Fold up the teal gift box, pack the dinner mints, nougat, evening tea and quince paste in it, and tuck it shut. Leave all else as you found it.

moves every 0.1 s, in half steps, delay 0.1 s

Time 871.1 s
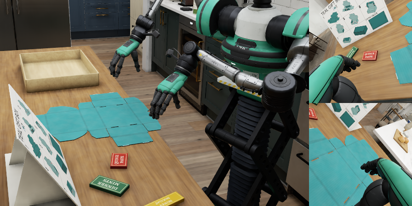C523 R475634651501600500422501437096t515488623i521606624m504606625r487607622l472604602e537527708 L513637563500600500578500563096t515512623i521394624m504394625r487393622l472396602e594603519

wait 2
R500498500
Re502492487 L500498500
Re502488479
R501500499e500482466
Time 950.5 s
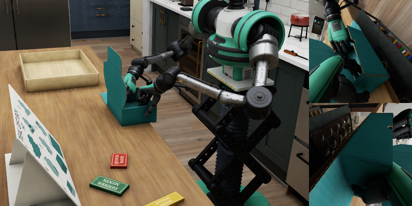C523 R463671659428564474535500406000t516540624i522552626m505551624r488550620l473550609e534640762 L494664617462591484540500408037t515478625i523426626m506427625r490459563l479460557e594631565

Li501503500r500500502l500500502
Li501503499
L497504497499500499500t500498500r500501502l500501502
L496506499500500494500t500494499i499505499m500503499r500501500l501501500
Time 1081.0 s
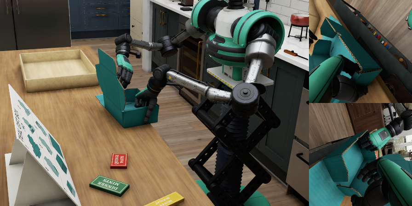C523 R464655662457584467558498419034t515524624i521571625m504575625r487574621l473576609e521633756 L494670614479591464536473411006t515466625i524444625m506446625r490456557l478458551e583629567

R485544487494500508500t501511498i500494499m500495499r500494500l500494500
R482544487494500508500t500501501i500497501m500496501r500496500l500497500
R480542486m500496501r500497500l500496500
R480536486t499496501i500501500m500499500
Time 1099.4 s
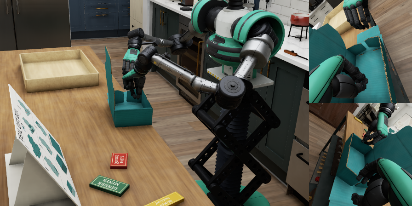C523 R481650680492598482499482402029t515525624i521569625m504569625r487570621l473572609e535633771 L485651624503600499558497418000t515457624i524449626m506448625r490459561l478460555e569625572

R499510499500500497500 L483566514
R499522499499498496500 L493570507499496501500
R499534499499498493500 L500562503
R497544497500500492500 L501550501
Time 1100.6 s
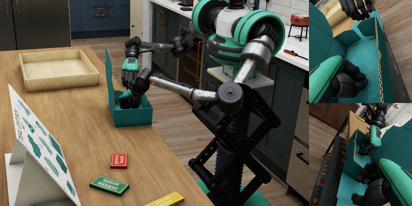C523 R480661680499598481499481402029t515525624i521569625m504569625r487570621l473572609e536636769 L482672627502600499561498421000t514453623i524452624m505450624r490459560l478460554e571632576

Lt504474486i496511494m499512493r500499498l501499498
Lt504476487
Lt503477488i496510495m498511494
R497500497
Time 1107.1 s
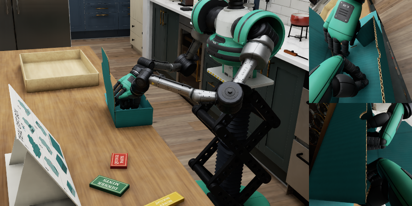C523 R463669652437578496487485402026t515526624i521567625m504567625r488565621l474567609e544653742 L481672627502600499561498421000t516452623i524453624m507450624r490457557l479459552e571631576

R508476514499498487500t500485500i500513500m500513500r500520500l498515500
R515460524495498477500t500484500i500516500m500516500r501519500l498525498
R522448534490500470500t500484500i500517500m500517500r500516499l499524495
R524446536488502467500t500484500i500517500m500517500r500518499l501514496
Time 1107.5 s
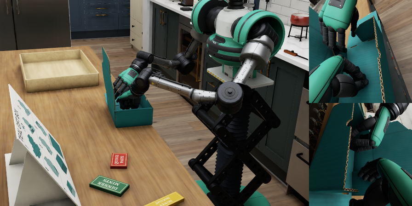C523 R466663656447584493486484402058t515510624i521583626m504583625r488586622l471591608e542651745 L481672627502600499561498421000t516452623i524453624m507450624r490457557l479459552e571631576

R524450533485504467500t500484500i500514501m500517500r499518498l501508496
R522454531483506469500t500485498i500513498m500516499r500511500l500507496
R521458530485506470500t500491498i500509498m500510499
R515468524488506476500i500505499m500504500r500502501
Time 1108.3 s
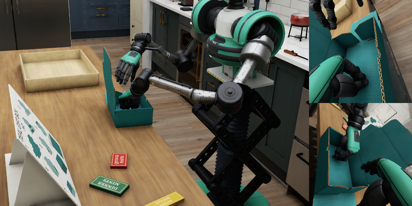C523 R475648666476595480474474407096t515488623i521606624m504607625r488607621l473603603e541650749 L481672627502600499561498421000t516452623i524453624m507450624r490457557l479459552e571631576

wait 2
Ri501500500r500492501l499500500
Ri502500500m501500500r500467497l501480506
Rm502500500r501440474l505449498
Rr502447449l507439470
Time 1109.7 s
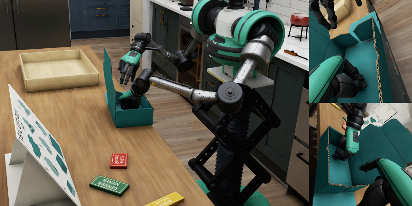C523 R475648666476595480474474407096t515488623i524602626m506607625r490540566l479538561e541650750 L482673628503600499561498421000t513446619i519459621m505462616r490458557l479458551e571632577

Lr499499499
Lt506478489i500506497
Rl500501499
hold
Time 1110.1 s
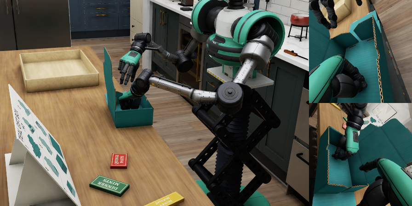C523 R475648665476595480474474407096t515488623i524602626m506607625r490540566l479539560e541649749 L482673627502600499561498421000t514443619i521458621m505460618r490457556l478458551e571632576

Lm500502499
Li497507497
hold
Li497506497
Lt503488493i498503499m500501500r500499498l500499499
Lt502495498i499499499m500497501l500499498
Lt500503503i501496501m500493503r500499498l500499498
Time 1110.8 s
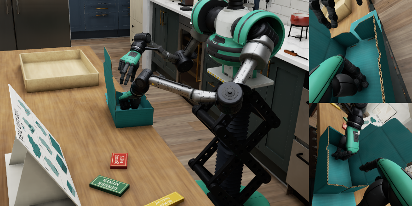C523 R475648665476595480474474407096t515488623i524602626m506607625r490540566l478539560e541649749 L482673627502600499561498421000t514442618i522458621m505459619r490456555l478458550e571632576

Lt499511506i502493502m500489505r500499498l500499499
Lt500504503i501497502m500494504r500501502l501501502
Lt502493496i499504499m500501500r500501503l501502503
Lt503484488i497509496m499506497
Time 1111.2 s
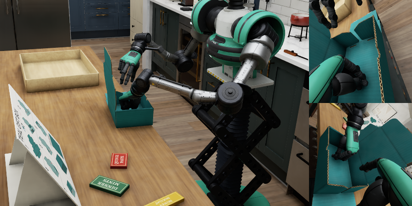C523 R475648665476595481474474407096t515488623i524602626m506607625r490540566l478539560e541649749 L482673627502600499561498421000t515441620i523456621m505456620r490457556l478458551e571632576

Ll500500501
Li498509496m499504498r500500499
R500502503 Lt504482488m500501500l500499499
R505506517496502499500 Li499508497
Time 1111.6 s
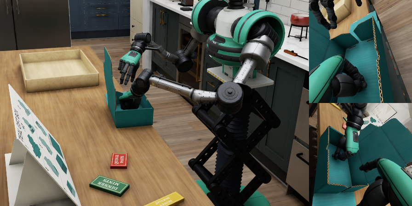C523 R475649666476595480474474407096t515488623i524602626m506607625r490540566l478539560e541649750 L482673628502600499561498421000t514444619i520458621m505461617r490457556l478458551e571632576

R512512538490506498500 Lm500501501
R522520565483510497500 Lt506483490
R529526584480512494500e604502549 Li497506497m500502499
R533528591479514496500e617498539 Lm500503498
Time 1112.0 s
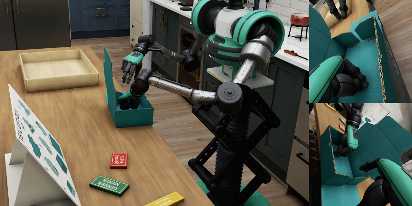C523 R479652678477593471467465412096t515488623i524602626m506607625r490540566l478539560e557650759 L481673627502600499561498421000t515441618i523459621m505459619r490457556l478458551e571631576

R533530591479514496500e620492528
R533534588477514497500e620488514 Li497505498
R532538575475516503500e619488490
R529550553470520510500e618490463 Lt503489494i498503498m499500500r500499499l500500499
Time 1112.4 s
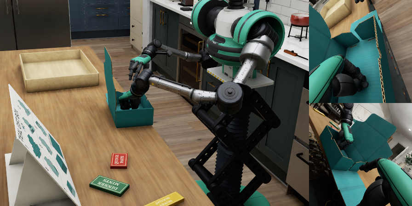C523 R486659696474587458458450424096t515488623i524602626m506607625r490540566l478539560e583648762 L482673627502600499561498421000t515441618i522459621m505460618r490457556l478458551e571632576

R525562534469524517500e611486453 Lt502496499i500500499m500496502r500499498l500499498
R522572523466526522500e594484447 Lt501504504i501496501m500492504r500499498
R521580516466526525500e571494430 Lt500513507i502493502m501490505r499499498
R515586513467526529500e540510413 Lt500512505r500500501l501501502
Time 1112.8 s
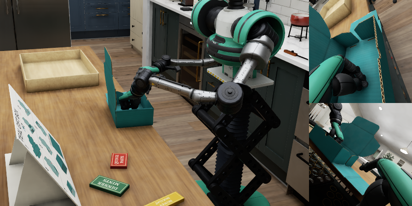C523 R491672702453568444456427448096t515488623i524602626m506607625r490540566l478539560e604646749 L482673627502600499561498421000t515440619i523456621m505456620r490456554l477457549e571632576

R510590507469522531500e506522415 Lt500511504i501496502m501494503r500502504l501502504
R500590500470518529500e474528439 Lt500504501i500500501m500498502r500502505l501502505
R493586496474516528500e451530467 Lt503484489i497509497m499507497l501501503
R492568494481510521500e449526488 Lr500499500l501500500
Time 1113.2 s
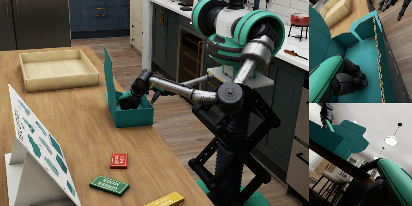C523 R491690703431541440468409474096t515488623i524602626m506607625r490540566l478539560e600651736 L482673627503600499561498421000t514441619i521456621m505458619r490458559l478459554e571632576

R486546494490506513500e456520498 Lt504483488i498510497m500505498r500499498l500499498
R470524490e460516500 Li499510496m500503499
R459512487500500503500e460514497
R455508488e458512497 Lr500499499l500500499
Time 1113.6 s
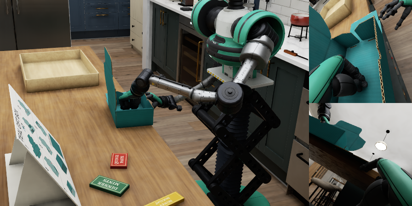C523 R485697701427533440474406479096t515488623i524602626m506607625r490540566l478539560e590655735 L481673627502600499561498421000t514441618i522458622m505460619r490457557l478458552e571632576

R460506491500500500500e463510497 Lt505484490i497508496
R477502494 Li497507496
hold
Li497506497
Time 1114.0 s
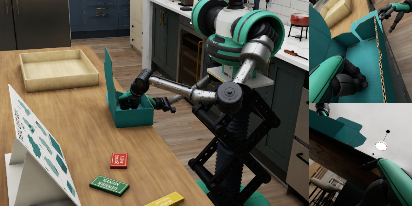C523 R480698700427533440474406479096t515488623i524602625m506607625r490540566l478539560e585657734 L481673627502600499561498421000t514441618i522459621m505460619r490457556l478458551e571632576

Lt504485491i497505497m500502498r500500499
Lt502492497i499501499m500498500r499499498l500499498
Lt501500501i500498500m500495502
Lt499508505i502494502m500492504r500499498l500499498
R500500500 Lt500504503i501497502m500495503r500500499l501500500
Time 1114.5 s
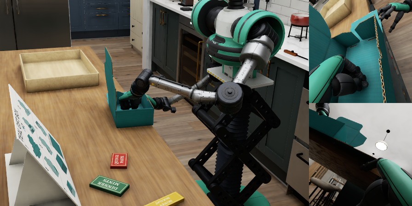C523 R480697700427533440474406479096t515488623i524602625m506607625r490540566l478539560e585657734 L482673627502600499561498421000t515440618i523457620m505457619r489456555l477457549e571632576

R500500500 Lt502493495i499503499m500501499r500501502l501501502
Lt500505501i500499501m500497502r500501503l501502504
Lt500507502i500497502m501495503r500502504l501502504
Lt503485490i497506498m500505498r500501501l501500501
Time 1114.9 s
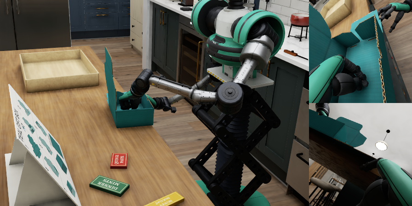C523 R480697700427533440474406479096t515488623i524602625m506607625r490540566l478539560e586657734 L482673627502600499561498421000t515440618i523457620m505457619r490457556l478459551e571632576

Lt504484489i497507498m500506498r500500499
Ll500499499
Lr500499499
Lt503487492i497505498m500503498l500500499
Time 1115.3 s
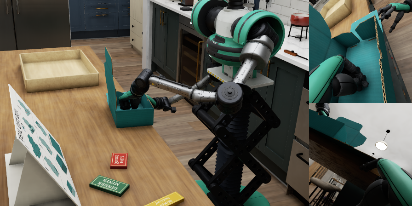C523 R480697700427533440474406479096t515488623i524602625m506607625r490540566l478539560e586657734 L482673627502600499561498421000t515440618i523458621m505459619r490457557l478459551e571632576

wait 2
Lt504486491i497506497m500504498
Lt503491495i498504498m500501499r500499498l500499499
Lt501498500i500500499m500497501l500499498
R500496500 Lt500506504i501496500m500493503r500499498
R501486501 Lt499513507i502493502m500490505r499499498l500499499
R504472501500498500500t500505502i500501500m500499500 Lt500508504i501496502m500494503r500501502l501501502
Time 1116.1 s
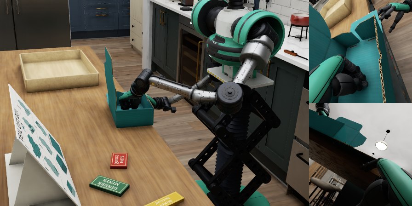C523 R480697700427533440474406479096t515488623i524602625m506607625r490540566l478539560e587656734 L482673627503600499561498421000t515440619i523457620m505457620r490456554l478458549e571632576

R506458503t500504501i500499500m500496500 Lt501497498i499503500m500501500r500502503l501501503
R503450503503494497500t500503501i500499500 Lt501501500i500501501m500499501r500502504l501502504
R500446500504488496500i501500500e518488541 Lt503485489i497508497m499506497
R497444497506482494500t500506501i500496500m500496500 Lr500499500l501500500
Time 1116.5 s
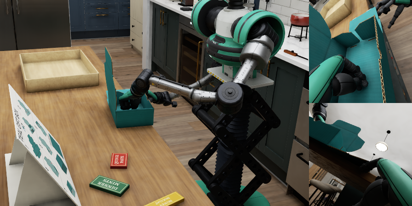C523 R481689701429534439474406478095t515492624i524601626m507603625r490540566l478539560e591655737 L482673627502600499561498421000t515440619i523457621m505457620r490458557l478459552e571632576

R496444493507478493500t500506500i500495500m500491500 Li498509496r500499498l500499499
R492444489509476492500t500505500m500496500 Lt504482488m500502500
R490446484511474492500t500503500i500496500m500496500 Li499509496m500500501l500499499
R489446480511472492500t500508500i500491500m500492500 Lm500501500
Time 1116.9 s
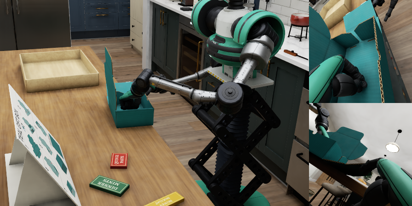C523 R481676698443543430473410467083t515498624i524596626m506595626r490540566l478539560e589651753 L482673628502600499561498421000t514442619i520457621m505461618r490457557l478458552e571632576

R487446479511472492500t500512500i500489500m500488500e450474577
R488450476513470493500t500511500i500491500m500490500 Li498508496
R488452473514468494500t500508500i500498500m500496499r500500499 Lt504484490
R488454467514466494500t501520498i500491499m500490498r500500497l500500497
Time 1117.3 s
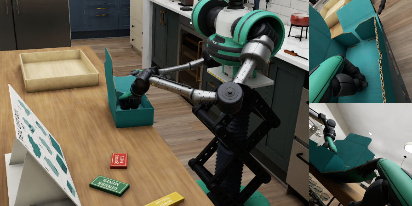C523 R480665693462552424477415453058t515510625i523583626m506583626r490540566l478539560e576645768 L482673627502600499561498421000t514441618i521458621m505460618r490457556l478458551e571632576

R486456463514464494500t502530494i499485498m500485497l501500497
R486460460513464496500t502526494i499485498m500485497r500500497l501501497
R488464456511464497500t501520493i499486497m499485497r500500497l501501498 Lt504487493i499506497m500500499r500499498l500500499
R491468453510466499500t498482505i501507502m500505503r500500502l500500502 Lt502494498i501502498m500496501l500499498
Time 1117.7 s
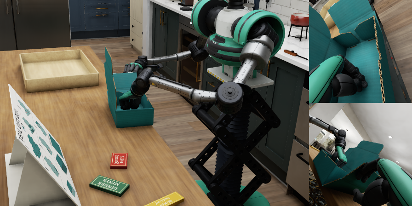C523 R478656685485561422489421440012t517539619i522566624m506567622r490540563l479540556e557640774 L482673627502600499561498421000t514441618i521458621m505460618r490457556l478458551e571632576

R492474452510470499500t498477506i502513503m500511504r500501503l500500502e419482492 Lt501502503i502498500m500493503r500499498
R496480456508474500500i502515503m501513504r500501503l500500502 Lt499511506i502493502m500490505r500499498l500499498
R496484467506480500500i501507501m500505501r500500502l500500501 Lt499509504i501495502m500493503r500500501l500501501
R497490480503490500500i501504500m500500499 Lt499508503i500497502m500496503r500501503l501502503
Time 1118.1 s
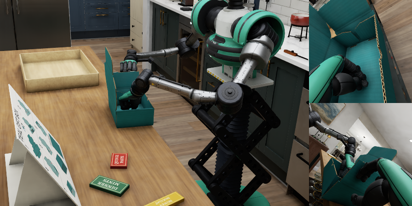C523 R478652676502566425503425434041t515520624i524576626m506576626r490541565l479540558e542637771 L482673627502600499561498421000t515439619i523456621m505456620r490456554l478457549e571632576

R497496491503496500500i500502499m500498499l500499501 Lt501498498i499503500m500501501r500502504l501502504
Ri500501499 Lt503485489i497509497m499506497l501501502
R499500499500500500500 Lr499500500
Lm499504498r499499498l500499499
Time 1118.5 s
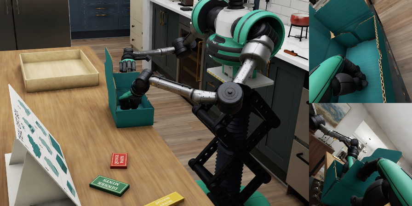C523 R478651674505568426505426433042t515519624i524576625m506575625r490540566l478539559e541637770 L482673628503600499561498421000t515440618i521456621m505460618r490458558l478459552e571632576

Ri500500501 Lt504482488i499510496m500501501r500499498
hold
R497502497i500499500 Li499509496
R497502497 Lt505483489m500501499
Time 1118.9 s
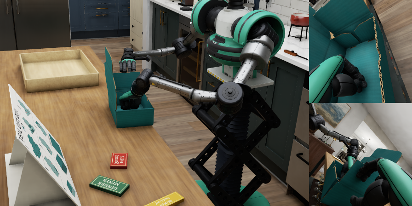C523 R478651674505567426505426433041t515519624i524576626m506575625r490540566l478539559e541637770 L482673627502600499561498421000t514441618i521457621m505461618r490457556l478458551e571632576

Ll500500499
R497500497 Li497508496
hold
R499500496t500503500i500498500m500498500 Lt504485491i497507497
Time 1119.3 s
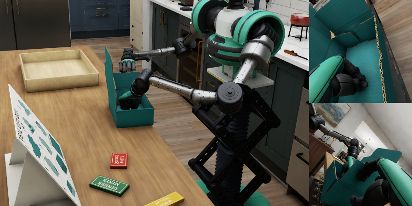C523 R478651674505567426505426433040t515519624i524574625m506575625r490540566l478539559e540637770 L481673627502600499561498421000t515440617i522458621m505460618r490457556l478458551e571632576

R500500489500496500500t500505500r500500499 Li497505498l501500500
R500498477500492500500t501513498i499494499m500494499r500500497l501500498 Lt502492496i498502499m500499501r500499498l500499499
R502500462500488500500t501520495i499491498m500491497 Lt501499501i500499500m500495503l500499498
R502504451500486500500t499496501i500501501m500501501r500500501l500500501 Lt500507505i502497500m500491504r499499498
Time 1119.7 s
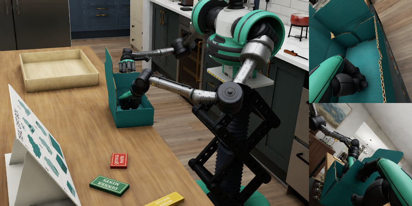C523 R478650672507567426507426433031t516525624i524571625m506571625r490540565l478539559e539638768 L482673627502600499561498421000t514439617i522458622m505460618r490457555l478458550e571632576

R500510449506488503500t499489502m500505502l500500502 Lt499514506i503494501m500489504
R502518453514492506500i501507501m500506502 Lt499514506i503493501m499490504r500501502l501501502
R505522462524502513500i501507501m500502500 Lt500503501i501499500m499496501r500502504l501502504
R506524475530508519500t500499500i501508501e484476518 Lt502492495i498506498m499503499
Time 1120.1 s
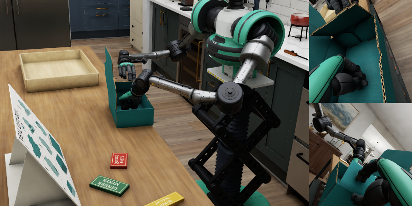C523 R479652662512571430515429431032t515522624i523567625m506572625r490540566l479539560e532639761 L482673627502600499561498421000t515439619i523455620m505456619r490457554l478458549e571632576

R504518484532510522500 Lt502489492i497508498m500505498
R502516490535510522500 Lt503488491m500506498r500499499l501500500
R500514492537510523500 Li498504499l500499499
R500514492535508524500i499499500m500499500 Lt503490493i498504499
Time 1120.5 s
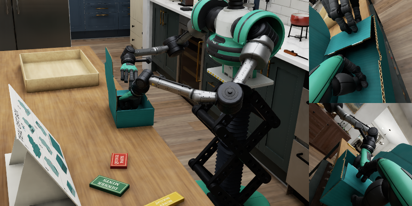C523 R479658659494587452519454414038t515521624i524576626m506573625r490540566l479539560e527631766 L482673627503600499561498421000t517436616i522459620m505458619r490458557l478459552e571632576

R500514494535506524500 Lt500492494m499502499
R497516497534506526500i499498500 Lt500493495i497505499m500502500r500500499
R497520500532506527500i500498500 Ll501500500
R497524500531504529500i500497500 Lt501491494i497506498m500503499
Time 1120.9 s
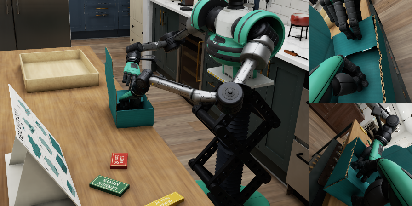C523 R479660658477593473521477405037t515521624i523575626m506573625r490540566l479539560e524628766 L482673627502600499561498421000t517436615i523458621m505460619r490457557l478458551e571632576

R499524501525502523500i500497500 Lt502496499i499503499m500499500r500499498l500499498
R497518503515502516500i500497500 Lt502504503i500498501m500495502
R499510501507502507500i500497500 Lt500511505i501494503m500492504r500499498l500499498
R499506501503500503500i500497500 Lt499517507i502492503m500490505
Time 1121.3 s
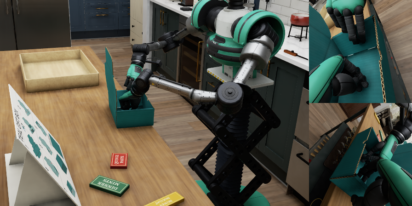C523 R478664659460591490520498402036t515521624i523574626m506572625r490540566l479539560e522628764 L482673627503600499561498421000t515437616i522458621m505459619r490456555l478457550e571632576

Ri500497500 Lt498517508m500490505r500501502l501501502
Li503493502r500502504l501502504
R497504500 Li504493502m499490504r500502504l501502504
Lt497517508i504493502r500501503l501501503
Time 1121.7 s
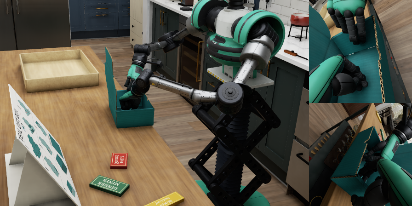C523 R478664660459591490520499402036t515521624i523572626m506572625r490540566l479539560e523628764 L482673627503600499561497421000t515437617i522457620m505457620r490458557l478459552e571632576

Rt500501500i500497499m500499500 Lt497518506i504493502m499491503r500500502
R497504500503500497500t500503500 Lt497516507i503494503
R494506500504500493500t501508499i500495499m500497499r500500498l500500498 Lt499504502i501499501m499500500r500500501l500500501
R494506500506500492500t501513497i500492499m500494498r500500497l501500497 Lt501492495i499505500m500505498r500500499l501500500
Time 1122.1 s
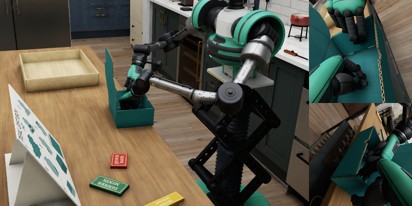C523 R478665659460591491520499402034t515522624i523572625m506571625r490540566l479539560e522628763 L482673627503600499561498421000t515437617i523457619m504455620r490458560l479459554e571632576

R494506500507500493500t501513497r500500497 Lt502492493i498505499m500507497r500500498l500500499
R494506500506500492500t501517495i499490498m499492498r500500497l501501497 Lt503490492i498505499m500506497r500499498l500499498
R493504499500500492500t503524490i498486496m499489496r500500497 Lr500499498
R492504500497500491500r500500497l500500498 Lt499491494m499503499r500499498l500499498
